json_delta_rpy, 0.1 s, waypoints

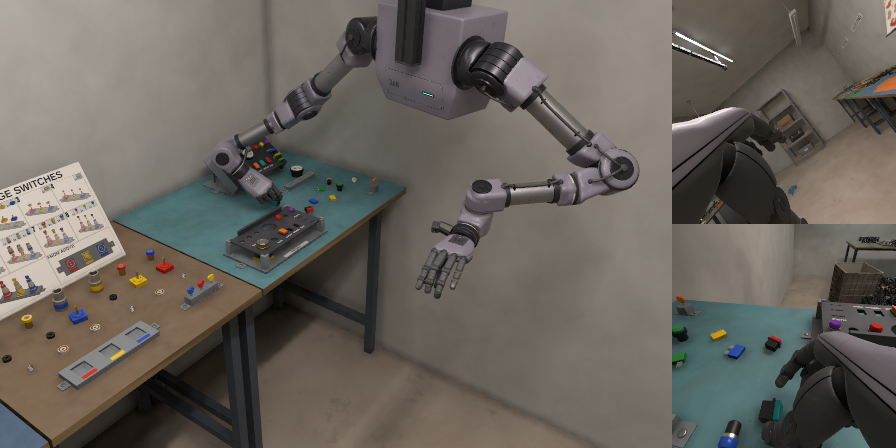R 190 -511 38, -54 -15 -83, -15 98 -8, 24, tips 15 19 125, 23 73 126, 5 44 74, -11 40 66, -27 38 59. L 378 373 227, 60 22 -77, -72 -26 -64, 96, tips 15 12 123, 26 -105 124, 5 -106 125, -16 -106 122, -40 -102 103. Base. Camera 1211 1053 981, -56 -67 -49, -77 64 1

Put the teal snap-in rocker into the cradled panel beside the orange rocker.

{"right": {"position": {"x": 0.4, "y": 1.5, "z": -20.2}, "rotation": {"roll": 0.2, "pitch": -0.5, "yaw": -0.1}, "grip": 0.22, "thumb": {"thumb_x": 0.0, "thumb_y": 3.0, "thumb_z": 0.0}, "index": {"index_x": 0.0, "index_y": -3.0, "index_z": 0.0}, "middle": {"middle_x": 0.0, "middle_y": 0.0, "middle_z": 0.1}, "ring": {"ring_x": -0.1, "ring_y": -0.1, "ring_z": 0.0}, "little": {"little_x": -0.1, "little_y": 0.3, "little_z": -0.3}}, "left": {"position": {"x": 0.0, "y": 0.1, "z": 0.0}}, "base": {"forward": 0.0, "left": 0.2, "turn_left": 0.0}}
